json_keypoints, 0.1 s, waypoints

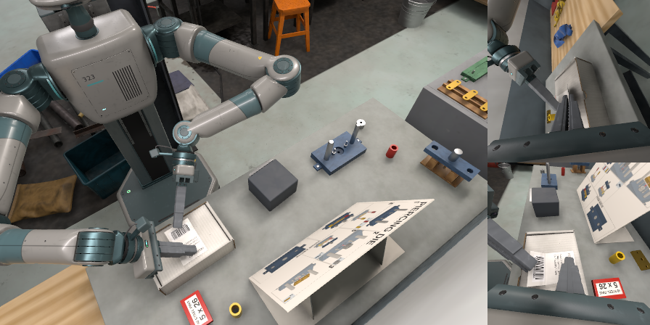R 703 -24 92, 13 64 -76, 98 -19 1, 0. L 615 -22 100, 68 -54 -50, -61 -4 -79, 3. Base. Camera 1036 -3 905, -51 25 -82, 51 86 -5
{"right": {"points": [687.1, -100.1, 183.2, 693.1, -21.6, 92.1, 712.7, -25.5, 92.2]}, "left": {"points": [533.2, 42.3, 159.9, 607.9, -22.3, 90.9, 621.8, -21.4, 108.9]}, "base": [0.0, 0.0, 0.000]}

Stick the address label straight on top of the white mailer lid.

{"right": {"points": [686.4, -97.1, 177.3, 692.4, -20.0, 85.0, 712.0, -24.1, 85.0]}, "left": {"points": [534.2, 43.3, 160.3, 604.3, -22.3, 86.4, 625.3, -21.3, 113.4]}, "base": [0.0, 0.0, 0.001]}
